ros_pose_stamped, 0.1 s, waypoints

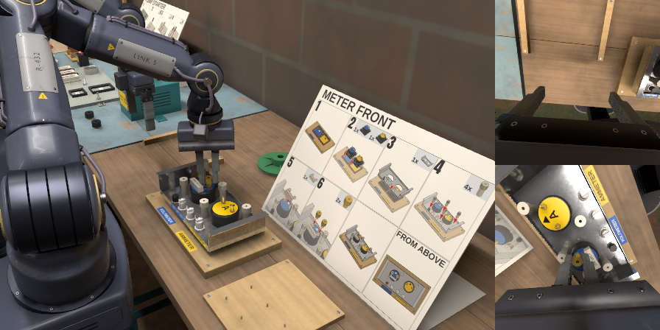R 386 -11 94, 1 0 -100, -89 46 0, 17. L 335 238 151, 1 0 -100, 1 -100 0, 110. Base. Camera 15 -777 595, 45 74 -49, 85 -52 0
right_pose: {position: {x: 0.3862, y: -0.0112, z: 0.0937}, orientation: {x: -0.519, y: 0.855, z: -0.001, w: 0.002}}
right_gripper: {position: 0.0167}
left_pose: {position: {x: 0.3354, y: 0.2380, z: 0.1514}, orientation: {x: -1.000, y: -0.004, z: -0.003, w: 0.001}}
left_gripper: {position: 0.1100}
base: {forward: 0.0000, left: 0.0000, turn_left: 0.000}

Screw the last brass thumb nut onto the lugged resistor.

right_pose: {position: {x: 0.3843, y: -0.0105, z: 0.0921}, orientation: {x: -0.653, y: 0.757, z: 0.001, w: -0.003}}
right_gripper: {position: 0.0234}
left_pose: {position: {x: 0.3353, y: 0.2379, z: 0.1512}, orientation: {x: -1.000, y: -0.001, z: 0.003, w: 0.000}}
base: {forward: 0.0003, left: 0.0002, turn_left: -0.001}
